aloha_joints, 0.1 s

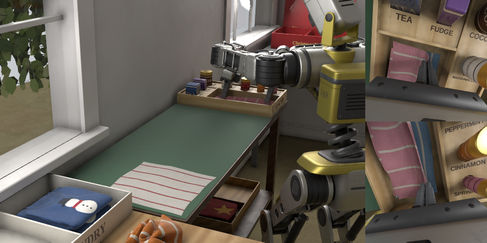R joints 88 8 -97 73 88 -68 10, 516 46 37, 14 20 -97, 82 -57 0, 2. L joints 87 19 -96 50 78 -82 89, 620 208 36, 14 20 -97, 82 -57 0, 2. Torso joints 297. Base. Camera -1427 788 678, 92 -18 -34, -19 -98 1
[1.523, 0.327, -1.684, 0.881, 1.370, -1.435, 1.548, 0.02, 1.539, 0.146, -1.700, 1.272, 1.541, -1.189, 0.178, 0.02, 0.297, 0.000, 0.000, 0.000]

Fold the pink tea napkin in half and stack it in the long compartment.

[1.520, 0.311, -1.684, 0.855, 1.367, -1.434, 1.538, 0.02, 1.540, 0.147, -1.702, 1.270, 1.542, -1.195, 0.179, 0.00, 0.297, 0.000, 0.000, 0.000]
